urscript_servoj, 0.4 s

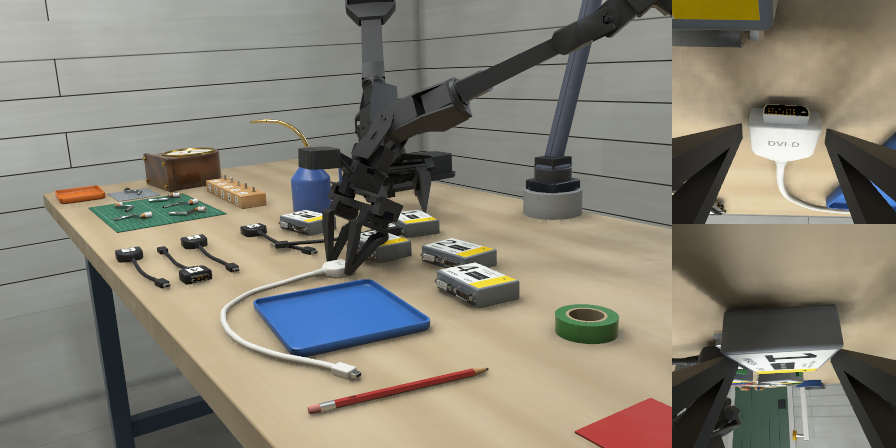R joints 56 10 140 -36 -25 22, 248 -96 33, 21 77 -60, -96 26 0, 59. L joints 53 41 73 -28 51 64, 469 54 18, 48 -2 -88, 6 100 1, 53. Camera 908 851 291, -47 -85 -23, -87 49 -6
servoj([0.9836, 0.1684, 2.4414, -0.6249, -0.4449, 0.3818]) # right
rq_move(25) # right
servoj([0.9218, 0.7114, 1.2683, -0.4922, 0.8885, 1.1200]) # left
rq_move(50) # left

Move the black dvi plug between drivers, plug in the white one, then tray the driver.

rq_move(64) # right
servoj([0.9192, 0.7238, 1.2554, -0.4909, 0.8864, 1.1148]) # left
rq_move(52) # left
